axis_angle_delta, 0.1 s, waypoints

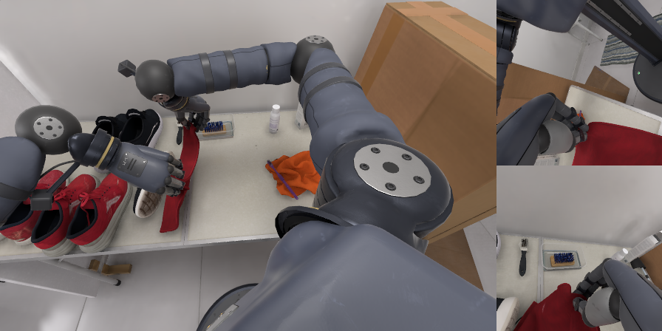R 530 -298 212, 16 13 -98, 21 -97 -9, 0, tips 13 46 121, 17 59 126, 3 56 125, -12 50 122, -27 52 110. L 387 -138 227, 8 -40 -91, 96 27 -3, 0, tips 15 -47 124, 22 -58 127, 5 -48 124, -12 -46 122, -28 -49 109. Camera 98 -57 629, 39 -46 -79, -76 -65 0

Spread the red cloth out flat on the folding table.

right position: -2.2 -2.9 -2.8; rotation: -0.64 0.77 0.01 2.5; thumb: 0.6 2.4 -1.3; index: 0.3 -2.2 -0.9; middle: 0.2 -0.8 -0.4; ring: 0.0 0.0 0.0; little: 0.0 0.0 0.0
left position: -3.4 -2.6 -2.8; rotation: -0.04 -0.94 0.33 1.7; thumb: 0.5 -3.2 -1.8; index: -0.2 2.5 -1.1; middle: 0.0 0.8 -0.4; little: 0.0 0.0 0.0
